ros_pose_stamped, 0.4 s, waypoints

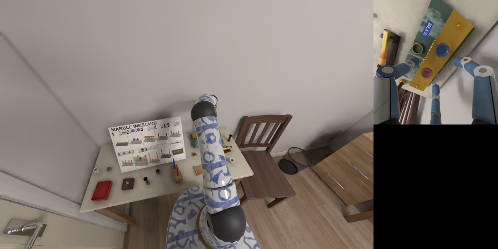R 602 -163 915, -3 0 -100, 100 -3 -3, 77, tips 0 -46 147, 41 23 146, -40 23 147. Base. Camera 20 132 1599, 69 -16 -70, -23 -97 0
pose: {position: {x: 0.6015, y: -0.1628, z: 0.9146}, orientation: {x: -0.718, y: -0.696, z: 0.010, w: 0.011}}
gripper: {position: 0.0766}
thumb: {thumb_x: 0.0000, thumb_y: -0.0459, thumb_z: 0.1469}
index: {index_x: 0.0405, index_y: 0.0234, index_z: 0.1464}
middle: {middle_x: -0.0399, middle_y: 0.0233, middle_z: 0.1467}
base: {forward: 0.0000, left: 0.0000, turn_left: 0.000}

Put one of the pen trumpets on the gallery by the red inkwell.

pose: {position: {x: 0.5715, y: -0.2291, z: 0.9321}, orientation: {x: -0.508, y: -0.861, z: 0.006, w: 0.006}}
gripper: {position: 0.0393}
thumb: {thumb_x: 0.0000, thumb_y: -0.0247, thumb_z: 0.1470}
index: {index_x: 0.0239, index_y: 0.0134, index_z: 0.1465}
middle: {middle_x: -0.0223, middle_y: 0.0133, middle_z: 0.1468}
base: {forward: 0.0000, left: -0.0001, turn_left: 0.000}
